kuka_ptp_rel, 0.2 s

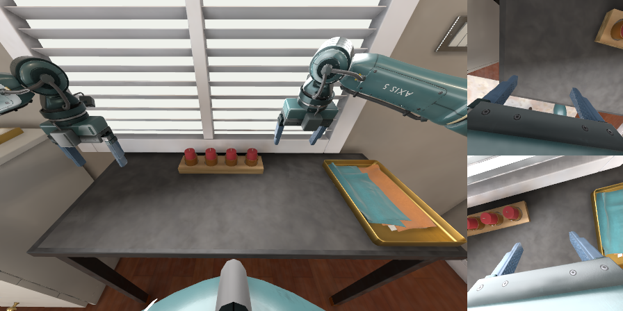R joints 102 42 -82 102 -91 96 -120, 496 -176 195, 26 0 -97, -1 -100 0, 93. L joints 107 67 -92 101 -81 101 -146, 436 357 165, 1 0 -100, -1 -100 0, 105. Torso joints 255. Base. Head 0 38. Camera 116 0 436, 79 0 -62, 0 -100 0

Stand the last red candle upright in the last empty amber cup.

R: PTP_REL {A1 2.25, A2 4.63, A3 -0.05, A4 2.40, A5 4.42, A6 2.85, A7 -1.80}
R: GRIP(99.2)
